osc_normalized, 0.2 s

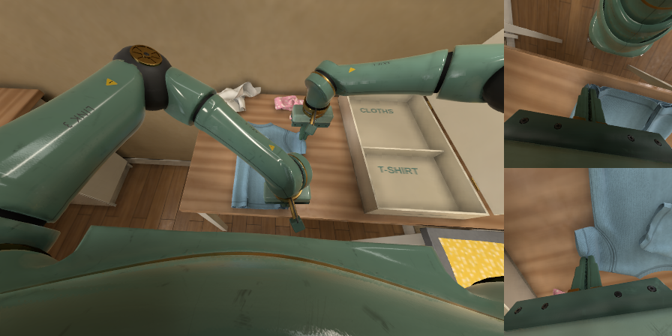R 509 -155 53, 0 -3 -100, 1 100 -3, 2. L 274 -92 27, 0 -17 -99, 0 99 -17, 2. Base. Head 3 64. Camera 136 4 532, 44 3 -90, 6 -100 0

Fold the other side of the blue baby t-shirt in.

[0.006, 0.109, 0.109, -0.038, -0.017, -0.002, 0.95, 0.000, 0.037, 0.041, -0.088, -0.008, -0.002, 0.97, 0.000, 0.000, 0.000, 0.000, 0.000]
